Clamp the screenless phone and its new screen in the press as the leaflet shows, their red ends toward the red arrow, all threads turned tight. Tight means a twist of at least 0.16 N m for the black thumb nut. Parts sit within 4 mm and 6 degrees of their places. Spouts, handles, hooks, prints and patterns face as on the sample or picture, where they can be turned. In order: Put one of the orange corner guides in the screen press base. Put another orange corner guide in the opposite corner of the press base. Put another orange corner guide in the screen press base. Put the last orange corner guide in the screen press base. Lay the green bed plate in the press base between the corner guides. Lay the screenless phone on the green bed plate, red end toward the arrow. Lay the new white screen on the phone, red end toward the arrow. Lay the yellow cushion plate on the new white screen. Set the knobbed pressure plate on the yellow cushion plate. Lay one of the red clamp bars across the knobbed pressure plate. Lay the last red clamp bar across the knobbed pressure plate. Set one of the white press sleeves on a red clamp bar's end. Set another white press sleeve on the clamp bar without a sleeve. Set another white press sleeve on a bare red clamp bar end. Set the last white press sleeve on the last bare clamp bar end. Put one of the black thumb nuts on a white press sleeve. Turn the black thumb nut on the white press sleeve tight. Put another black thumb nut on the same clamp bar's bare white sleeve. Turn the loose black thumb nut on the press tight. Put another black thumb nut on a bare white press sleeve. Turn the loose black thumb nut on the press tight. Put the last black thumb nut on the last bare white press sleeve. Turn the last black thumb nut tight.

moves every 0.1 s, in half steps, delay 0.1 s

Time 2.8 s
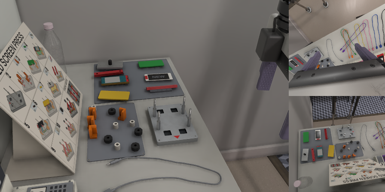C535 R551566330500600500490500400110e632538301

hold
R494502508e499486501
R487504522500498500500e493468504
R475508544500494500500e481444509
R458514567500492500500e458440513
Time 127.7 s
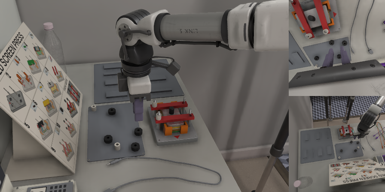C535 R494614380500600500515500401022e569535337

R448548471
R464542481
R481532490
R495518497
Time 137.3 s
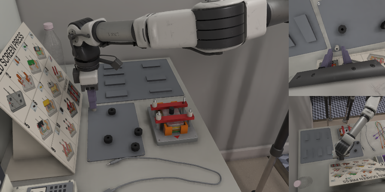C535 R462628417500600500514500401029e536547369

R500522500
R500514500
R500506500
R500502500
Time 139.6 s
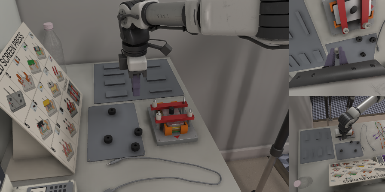C535 R501612412499600500514500401014e561531343

R604480485
R599484488
R591490489
R569500490
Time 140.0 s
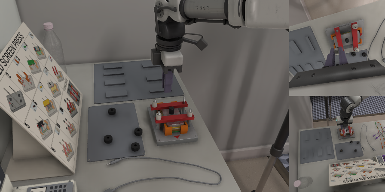C535 R523608409500600500514500401014e574526336

R543508494
R520512498
R507510499
hold
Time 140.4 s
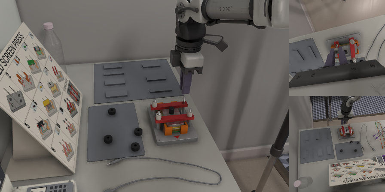C535 R531609408500600500514500401014e578526334

R500502500
hold
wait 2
R499510501
R499520501
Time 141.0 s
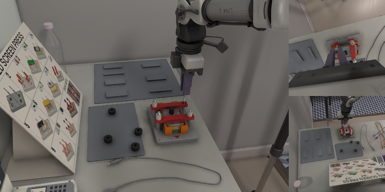C535 R531610408500600500514500401014e577527334

R500522500
R500520500
R500522500
R500528500
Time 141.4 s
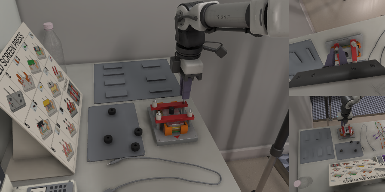C535 R531615408500600500514500401014e576529334

R500524500
R500516500
R500508500
hold
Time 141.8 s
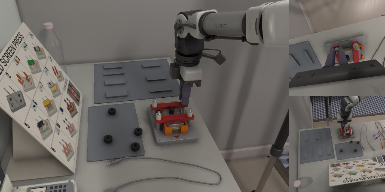C535 R531619408500600500514500401014e575531334

hold
R500502500500500500512
hold
hold
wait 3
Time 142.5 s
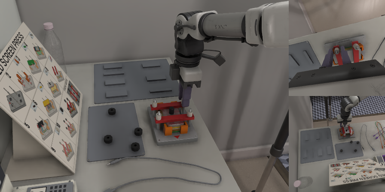C535 R531619408500600500514500401026e575531334

R500490500
R500474500
R490452495500490500510
R474430486500472500500
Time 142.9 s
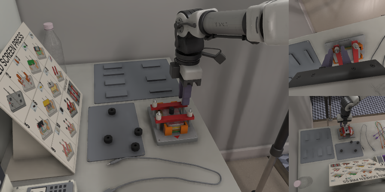C535 R531615408500600500515500401026e577528334

R451434472500446500500
R429460459500422500500
R417490451500408500500
R414510451500404500500
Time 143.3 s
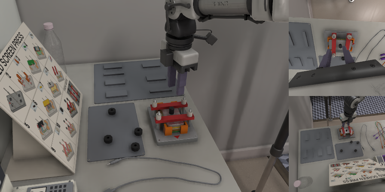C535 R517604400500600500564500423036e577523335

R415524452500408500500
R421538456500414500500
R436554464499430501500
R456568475499452501500
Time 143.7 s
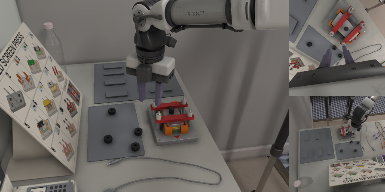C535 R502610391501600501595499469036e570528338

R477568486499474501500
R490556495
R499538499499498501500
R500520500e500518497
